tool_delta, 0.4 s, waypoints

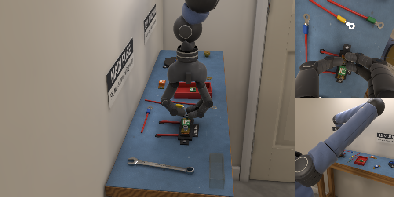R 99 519 938, 0 100 -1, 100 0 -2, 4, tips 0 -15 159, 15 9 159, -15 13 161. Camera 550, -1 44 90, 100 3 0

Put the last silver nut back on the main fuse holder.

R500500504500500500496t500501499i500500500m500497499
